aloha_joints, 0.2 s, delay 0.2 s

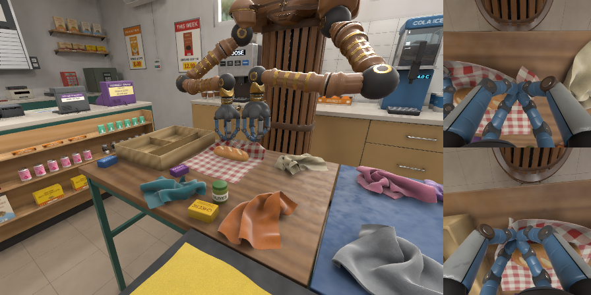R joints 62 56 -117 133 48 -97 37, 406 -144 61, 0 0 -100, 76 65 0, 4, tips 0 -14 176, 11 0 174, 0 9 173, -12 0 175. L joints 37 59 -107 127 55 -96 47, 422 23 88, 0 0 -100, -71 71 0, 5, tips 0 13 175, 10 0 173, 0 -11 174, -9 1 173. Torso joints 435. Base. Camera 1256 401 391, -77 -53 -36, -56 83 -2
[0.653, 1.025, -1.871, 2.216, 0.963, -1.679, 0.829, 0.02, 0.000, 0.013, 0.175, 0.010, 0.000, 0.173, 0.000, -0.011, 0.174, -0.009, 0.001, 0.173, 1.081, 0.971, -2.039, 2.327, 0.834, -1.684, 0.645, 0.02, 0.000, -0.014, 0.176, 0.011, 0.000, 0.174, 0.000, 0.009, 0.173, -0.012, 0.000, 0.175, 0.435, 0.000, 0.000, 0.000]

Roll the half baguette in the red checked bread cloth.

[0.647, 1.034, -1.846, 2.199, 0.982, -1.681, 0.810, 0.00, 0.000, 0.007, 0.171, 0.000, 0.000, 0.167, 0.000, 0.000, 0.167, 0.000, 0.000, 0.167, 1.053, 0.996, -1.977, 2.322, 0.886, -1.698, 0.594, 0.00, 0.000, -0.005, 0.170, -0.001, 0.000, 0.167, 0.000, -0.002, 0.166, 0.001, 0.000, 0.167, 0.435, 0.000, 0.000, 0.000]
